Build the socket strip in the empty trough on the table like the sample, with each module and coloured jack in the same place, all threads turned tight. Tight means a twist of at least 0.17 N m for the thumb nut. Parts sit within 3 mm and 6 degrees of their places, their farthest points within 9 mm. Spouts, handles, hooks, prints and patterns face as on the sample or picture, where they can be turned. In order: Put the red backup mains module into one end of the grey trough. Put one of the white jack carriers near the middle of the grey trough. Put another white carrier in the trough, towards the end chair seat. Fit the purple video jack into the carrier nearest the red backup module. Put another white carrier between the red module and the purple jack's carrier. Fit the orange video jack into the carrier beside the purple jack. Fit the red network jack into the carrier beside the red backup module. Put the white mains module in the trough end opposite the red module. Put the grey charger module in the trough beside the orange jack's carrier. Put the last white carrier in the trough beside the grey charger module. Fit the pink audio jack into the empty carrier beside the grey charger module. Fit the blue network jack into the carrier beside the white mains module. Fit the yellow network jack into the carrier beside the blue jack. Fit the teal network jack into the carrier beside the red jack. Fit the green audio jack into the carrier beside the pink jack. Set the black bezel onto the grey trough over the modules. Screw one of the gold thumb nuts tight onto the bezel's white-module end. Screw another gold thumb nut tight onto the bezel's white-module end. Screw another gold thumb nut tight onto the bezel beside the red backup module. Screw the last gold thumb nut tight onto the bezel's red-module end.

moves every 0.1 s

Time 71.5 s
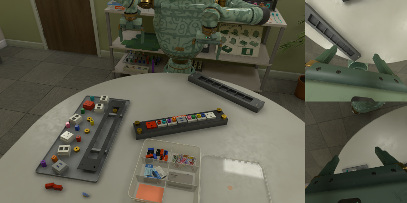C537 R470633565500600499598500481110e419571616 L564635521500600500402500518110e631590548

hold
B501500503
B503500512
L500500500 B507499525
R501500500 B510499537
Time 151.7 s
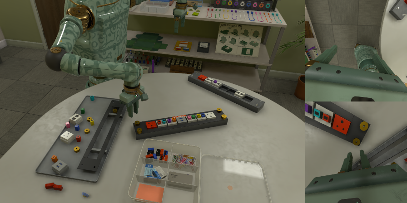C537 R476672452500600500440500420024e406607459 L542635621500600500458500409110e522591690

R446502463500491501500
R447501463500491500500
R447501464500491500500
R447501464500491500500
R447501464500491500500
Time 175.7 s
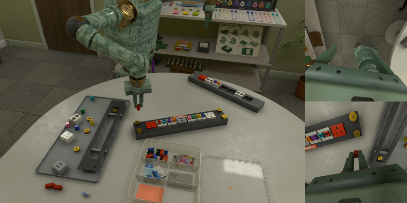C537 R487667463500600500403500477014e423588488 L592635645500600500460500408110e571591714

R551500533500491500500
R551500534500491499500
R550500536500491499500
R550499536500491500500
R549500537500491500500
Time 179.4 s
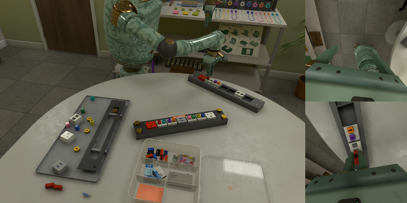C537 R581674543500600500430500428014e516618510 L592635645500600500460500408110e571591714

R500504499
R500505500
R500506501
R499507500
R499508500
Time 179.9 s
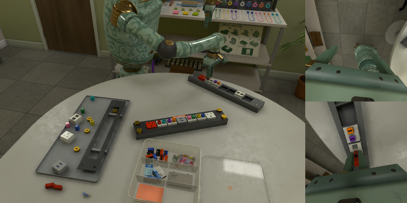C537 R581676543501600500430501428014e516619510 L592635645500600500460500408110e571591714

R499510500500500501500
R499512500
R499513500
R499511500e500502500
hold
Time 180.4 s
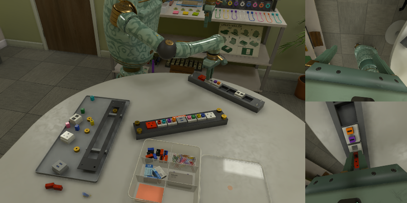C537 R581678543500600500430500428014e516620511 L591635645500600500460500408110e571591714

R499507500
R499503500
R499502500
hold
hold
R500500500
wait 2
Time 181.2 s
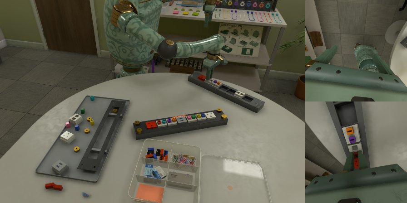C537 R581678543500600500430500428014e516619510 L592635645500600500460500408110e571592714

hold
R500500500500500500510
R500500500500500500508
hold
hold
R498496499
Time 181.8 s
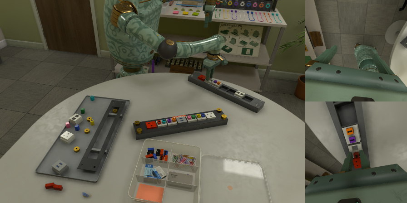C537 R581678543499600500430500428022e516619510 L592635645500600500460500408110e571592714

R496489497
R490485489500500500524
R478486475
R467491463500499500500
R460495456500498500500
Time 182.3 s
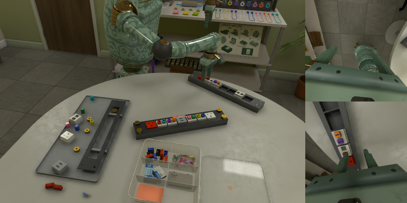C537 R573673533500600500431500428046e508616500 L592635645500600500460500408110e571592714

R457498455500498500500
R456500455500498501500
R455500456500498501500
R454500457500497501500
R453500458500497500500
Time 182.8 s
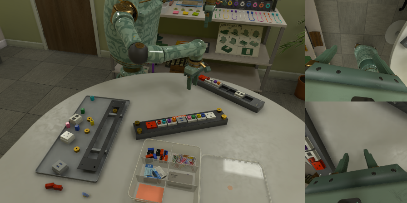C537 R549672509500600500434500425046e481612484 L592635645500600500460500408110e571592714

R452500459500498500500
R452499460500498501500
R451500461500497501500
R451500462500497500500
R450500463500497500500
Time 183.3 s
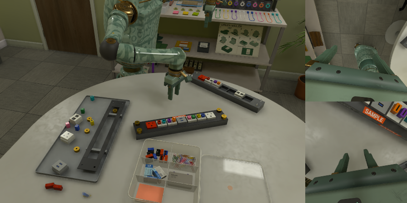C537 R523672487500600500438500422046e452605480 L592635645500600500460500408110e571592714

R449499464
R449499465500498501500
R448500466500497501500
R448500467500497500500
R447499468500498500500
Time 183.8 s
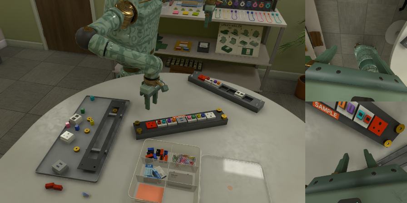C537 R496672468500600500442500419046e429595485 L592635645500600500460500408110e571592714

R446499470500498501500
R445500471500497500500
R445500472500497500500e477486515
R444499472500498500500e480490514
R444499474500498500500e483491513
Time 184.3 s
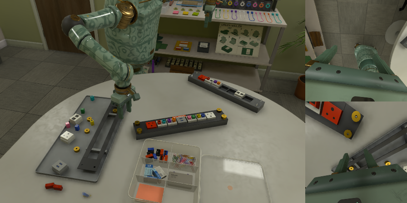C537 R466672452501600500446501416046e415586493 L592635645500600500460500408110e571592714

R443499475500497501500e486493511
R442500476500497501500e488496510
R442500477500498500500
R442500478499498500500
R442499479499497500500
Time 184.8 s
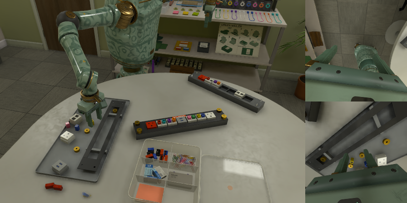C537 R435672439501600500449501414046e410584498 L592635645500600500460500408110e571592714

R441500481
R445505483500498501500
R455514487
R470520491
R485520495e506518494
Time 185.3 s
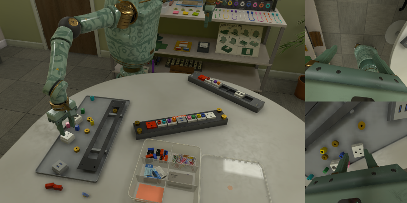C537 R409678430500600500452500412046e412590495 L592635645500600500460500408110e571592714

R495515498
R499507500
hold
hold
hold
R500500500
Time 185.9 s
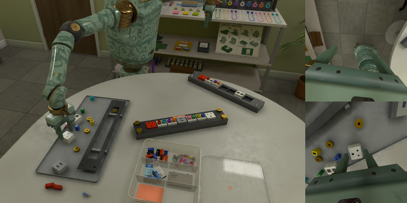C537 R408682430500600500452500412046e413593494 L592635645500600500460500408110e571592714

R501500501
hold
R500500501
hold
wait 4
R499503500
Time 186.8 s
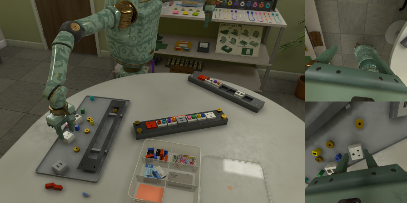C537 R408682430500600500452500412046e413593494 L592635645500600500460500408110e571592714

R499506501500500499500
R499507501
R500506500
R500503500
hold
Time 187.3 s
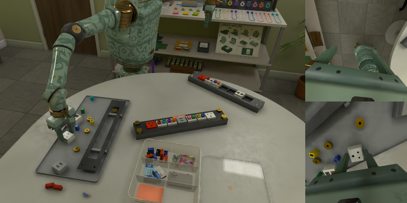C537 R408685430501600500452500412046e414595494 L592635645500600500460500408110e571592714

hold
R500500500500500500480
R500500500
hold
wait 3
R500493500
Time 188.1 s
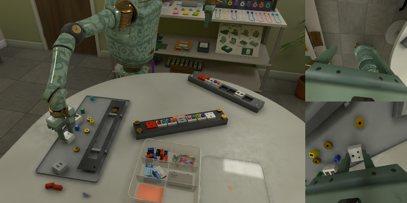C537 R408685430501600500452500412036e414595494 L592635645500600500460500408110e571592714

R500485500
R500475501
R500468501
R500467500500500501500
R500471500
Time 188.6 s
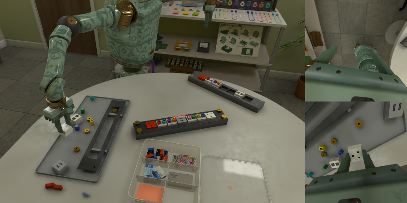C537 R408672430500600500452500412036e410588497 L592635645500600500460500408110e571592714

R500479500
R500486500
R499493500
hold
hold
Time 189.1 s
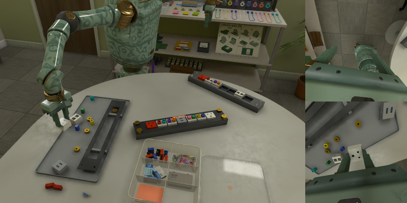C537 R408665430500600500452500412036e409584498 L592635645500600500460500408110e571592714

hold
B501501501
B505503504
B510505508
B516508512
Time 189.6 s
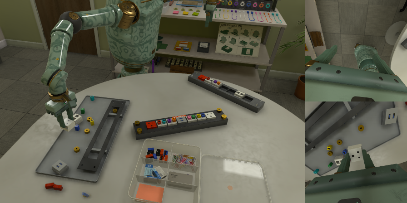C537 R414665430500600500453500412036e413584498 L594635647500600500462500408110e572592715

B521511515
B524514518
B527515520
R500499501 B529516522
B530517522
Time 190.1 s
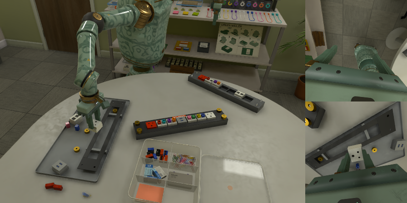C537 R445665428500600500460500408036e437584496 L608635659500600500468500405110e581592724

B529517522
B528516521
B525514520
B522512517
B518509513
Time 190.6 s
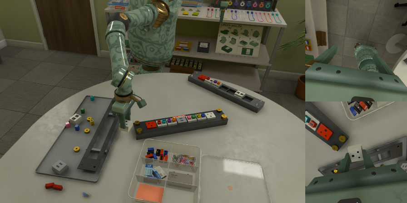C537 R474665430499600500467500406036e462584497 L621635671500600500475500403110e589592735

B513507509
B507504506
hold
hold
hold
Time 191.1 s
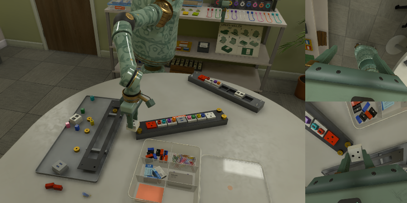C537 R480665430500600500468500405036e469584497 L623635673500600500477500403110e591592738

hold
hold
hold
hold
R509500504500497500500
R520500510500493500500
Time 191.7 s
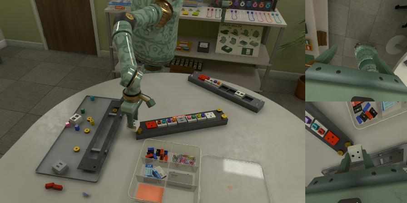C537 R481665430500600500470500405036e469584497 L623635673500600500477500403110e591592738

R533499517500486500500
R544499522500479500500
R552500525501473499500
R555500526501469499500e505499497
R557500527501467499500e508502495
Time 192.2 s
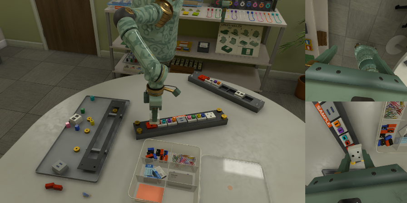C537 R505665442500600500511500401036e469580497 L623635673500600500477500403110e591592738

R556500527501467500500e512503493
R556501528501467500500e516505491
R557500527500467499500e519509489
R556500527500467499500e522512488
R555500527501467500500e524515488
